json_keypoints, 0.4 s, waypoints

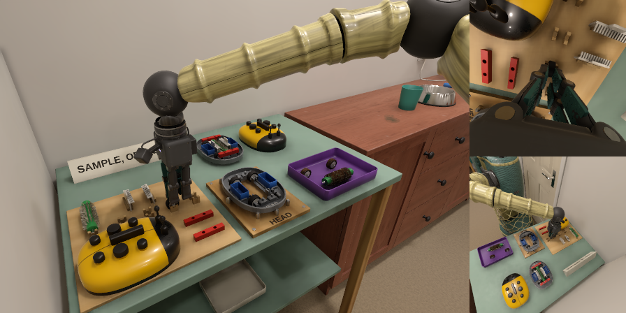R 812 -99 851, 1 1 -100, 98 -21 1, 11. Camera 336 172 1244, 63 -60 -49, -69 -72 -1
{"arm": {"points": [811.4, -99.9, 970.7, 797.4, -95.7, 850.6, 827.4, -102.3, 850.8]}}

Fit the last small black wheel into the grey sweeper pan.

{"arm": {"points": [804.2, -107.1, 1000.7, 795.7, -104.3, 880.6, 815.2, -108.7, 880.8]}}
